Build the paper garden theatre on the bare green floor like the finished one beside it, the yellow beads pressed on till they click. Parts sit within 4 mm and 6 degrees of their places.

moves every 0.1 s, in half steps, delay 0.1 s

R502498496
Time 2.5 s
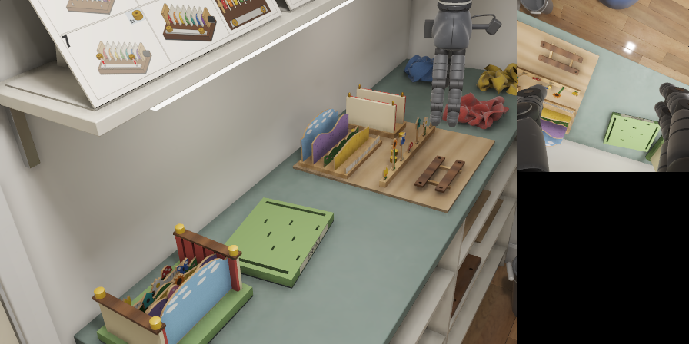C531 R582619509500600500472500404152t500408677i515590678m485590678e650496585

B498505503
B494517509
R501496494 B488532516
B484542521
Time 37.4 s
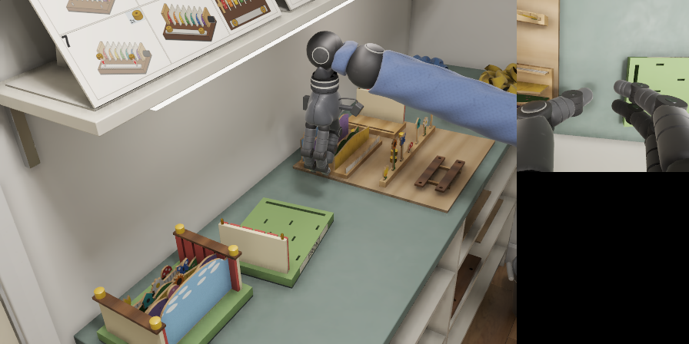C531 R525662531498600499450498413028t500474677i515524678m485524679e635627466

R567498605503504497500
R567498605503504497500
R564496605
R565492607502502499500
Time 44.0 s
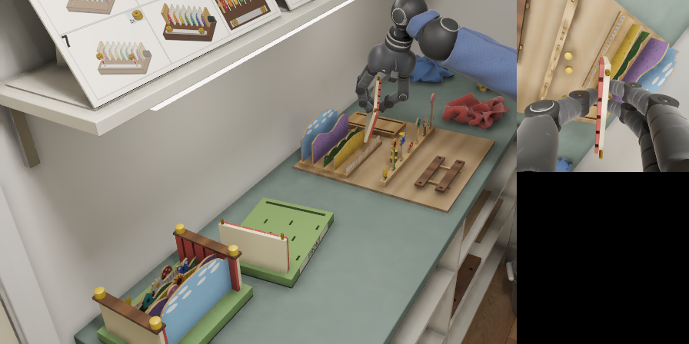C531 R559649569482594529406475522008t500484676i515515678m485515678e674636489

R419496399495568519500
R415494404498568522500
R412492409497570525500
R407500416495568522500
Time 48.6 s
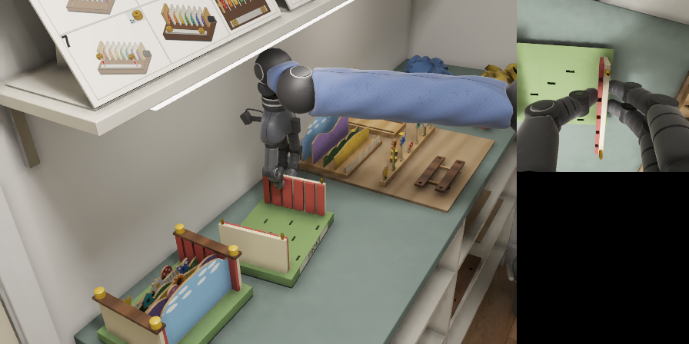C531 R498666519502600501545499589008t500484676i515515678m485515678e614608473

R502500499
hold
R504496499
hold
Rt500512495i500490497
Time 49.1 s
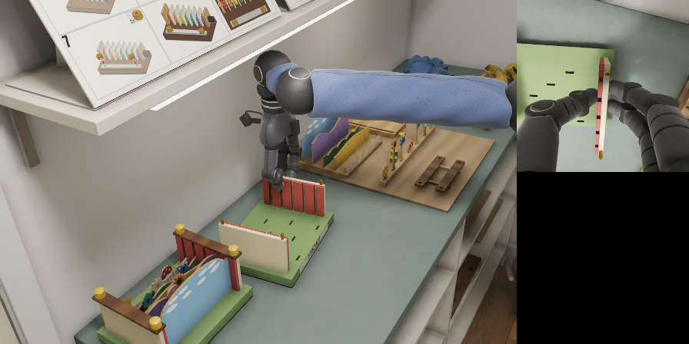C531 R498667519502600501545499589008t500484676i515515678m485515678e613608472

Rt500506498i500495499m500494498
Rt500499500i500501500m500501500
Rt500498500i500502500m500502500
Rt500497500i500503500m500503500
Rt500497500i500503500m500503500
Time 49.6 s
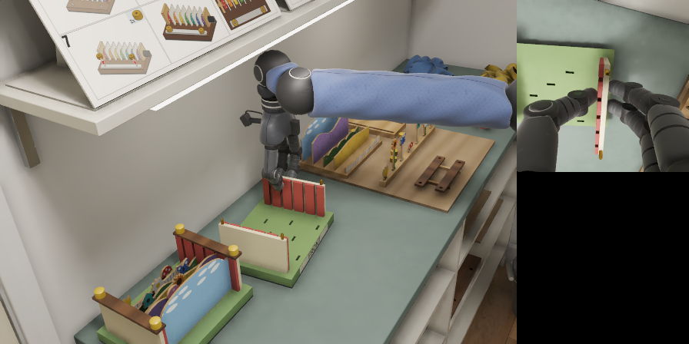C531 R498667519502600501545499589012t500481677i515516678m485516678e613608472

hold
Ri500502500m500503500
hold
Ri500501500
Ri500501500
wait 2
R502480499
R503462500t500499500
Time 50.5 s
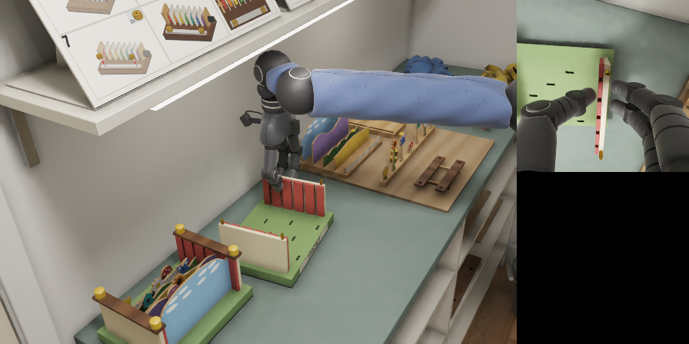C531 R498667519502600501545499589019t500479677i515520678m485520678e613608472

R507450502500502500500
R512454506500506500500
R523468512501516502500
R537484524500526503500
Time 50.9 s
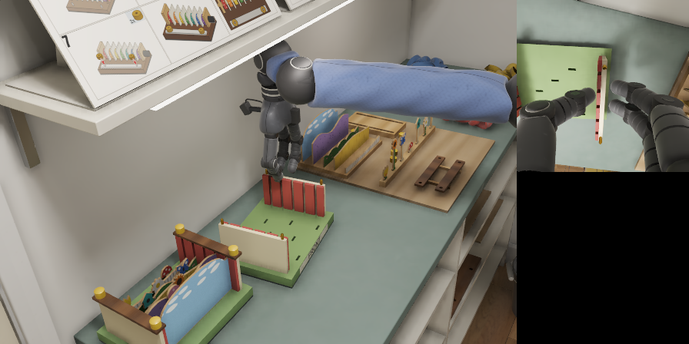C531 R499658520501600501547498588020t500478677i515520678m485520678e616608478

R558500530498540504500
R573508536499552506500
R584516538501562504500
R590516535501568504500
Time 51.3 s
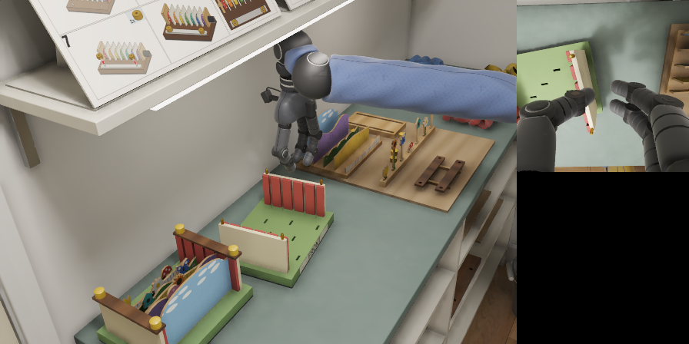C531 R511659526498600501572501569020t500478677i515520678m485520678e628614486

R591514530500570503500e573532539
R591510527500570503500e577536528
R591508527498570501500e578538517
R592506529498570501500e577536513
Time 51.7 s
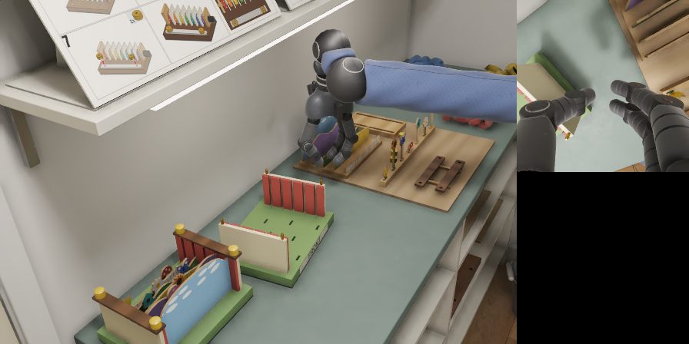C531 R527662532495600503595503531020t500478677i515520678m485520678e642620492

R591510530498570504500e576534505
R591514530499570506500e577532503
R589514528498568501500e568528499
R581510525495562497500e554520503
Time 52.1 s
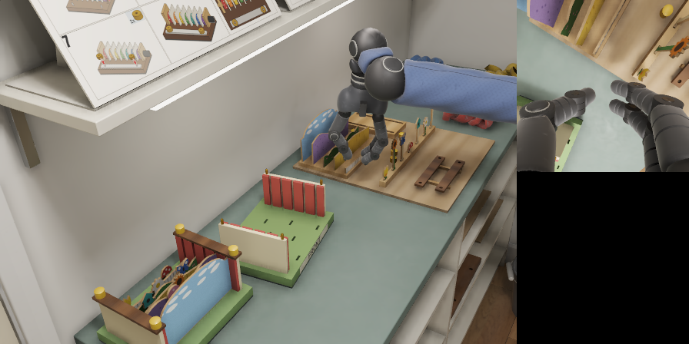C531 R546665539494600505598507481020t500478677i515520678m485520678e660628495

R562504517491546492500e528514493
R542502510490532488500e504518466
R529506505490522488500e489520448
R518516501494514492500e487514459
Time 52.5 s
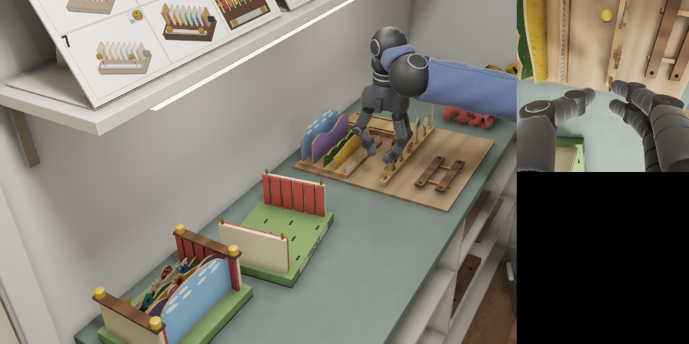C531 R560667543499600501586501448020t500478677i515520678m485520678e669633493

R513520500498506494500e491506482
R507512499500502497500e493500495
hold
hold
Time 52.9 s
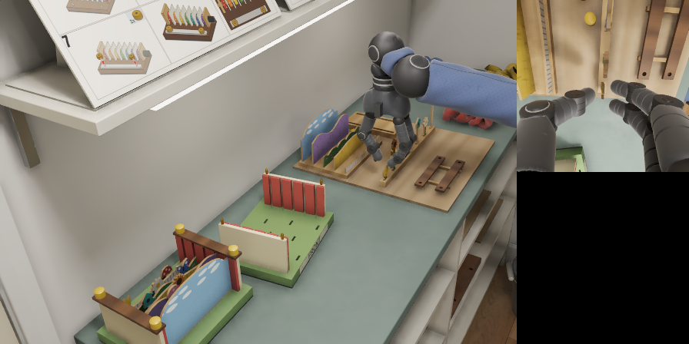C531 R562671543504600497582495443020t500478677i515520678m485520678e668635487

hold
hold
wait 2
R500496497
hold
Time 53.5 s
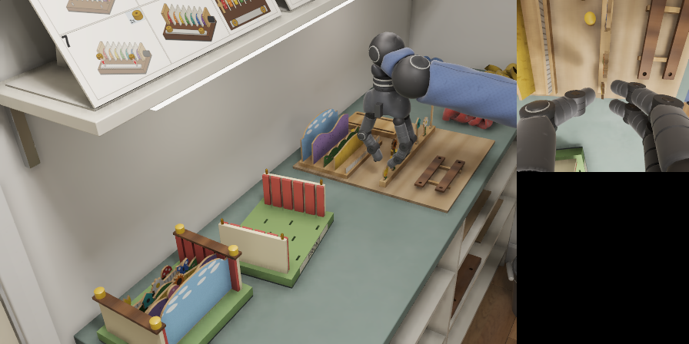C531 R562670543504600497582495443020t500478677i515520678m485520678e669635487

R502496499
hold
hold
R502504496
R502514493
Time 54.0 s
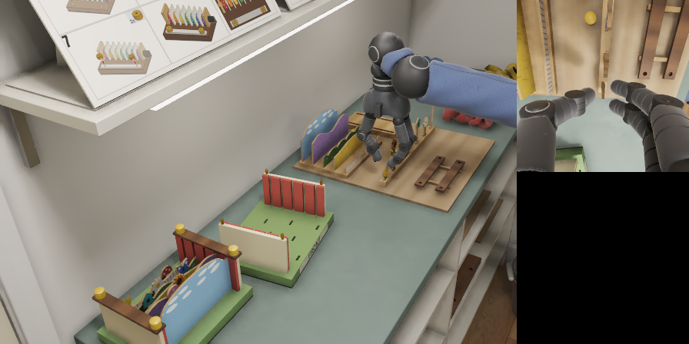C531 R562671543504600497582495443020t500478677i515520678m485520678e668635487

R502522493
R503524495
R503522497
R503518497
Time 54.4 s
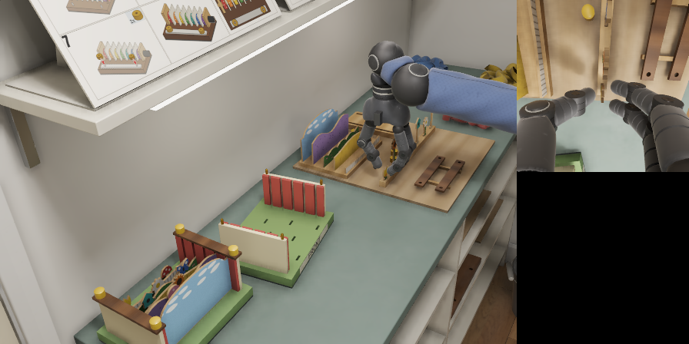C531 R562676542504600497582495443020t500478677i515520678m485520678e668636485

R502510499
hold
hold
Rt500503500i500497500m500497500
Rt500505500i500495500m500495500
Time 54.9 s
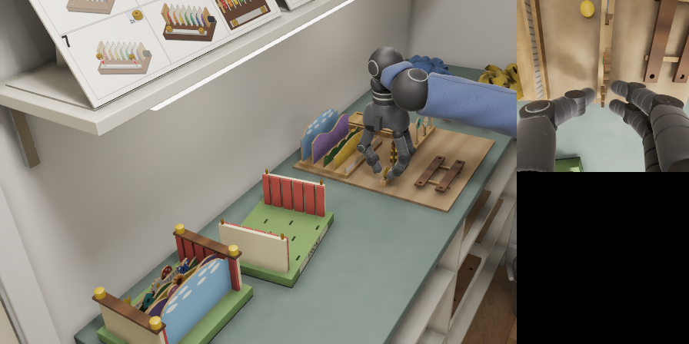C531 R562678542504600497582495443020t500478677i515520678m485520678e668636483

Rt500505500i500495500m500495500
Rt500505500i500495500m500495500
Rt500505500i500495500m500495500
Rt500505500i500495500m500495500
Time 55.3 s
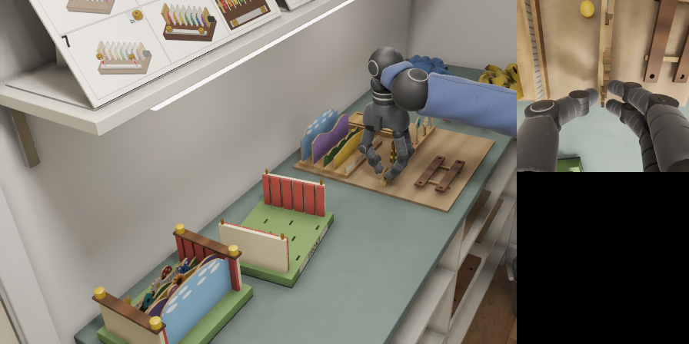C531 R562678542504600497582495443008t500484677i515515678m485515678e668636483

Rt500505500i500495500m500494500
Rt500505500i500495500m500494500
Rt500502499i500498499m500498499
Rt500505497i500496498m500497498
